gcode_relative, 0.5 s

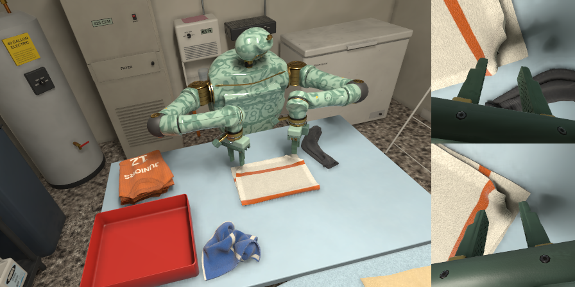R 479 -166 870, 2 0 -100, -79 -61 -2, 40. L 485 84 871, 2 0 -100, -80 61 -2, 40. Base. Camera 1290 -337 1584, -80 9 -60, 21 97 -12

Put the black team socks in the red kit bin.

T1 G91 G1 X-1.0 Y-0.4 Z22.2
T2 G91 G1 X-0.6 Y1.1 Z21.4
